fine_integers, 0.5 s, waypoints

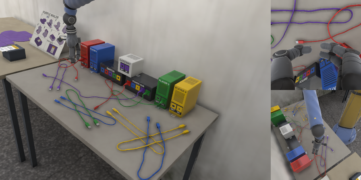R 809 -462 96, 2 -8 -100, 100 1 2, 23, tips 0 -23 159, 15 22 160, -15 22 160. Base. Camera -518 -732 673, 86 -9 -50, -4 -99 11
80892,-46203,9614,21565,21817,-654,2268,0,-2322,15871,1517,2184,15969,-1517,2207,15993,0,0,0

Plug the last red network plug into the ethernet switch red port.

76826,-48034,8473,28035,13675,-152,2284,0,-2314,15873,1517,2214,15982,-1517,2216,15984,2,0,0
